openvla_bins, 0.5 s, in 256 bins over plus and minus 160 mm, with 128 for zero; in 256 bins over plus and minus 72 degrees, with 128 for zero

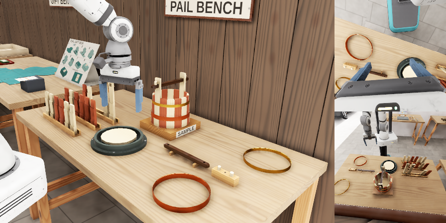R -141 -20 901, -1 94 35, -92 -15 37, 110. Base. Camera 547, 1 -94 -35

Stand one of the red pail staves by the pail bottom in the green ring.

127 128 129 128 128 128 255 177 130 157
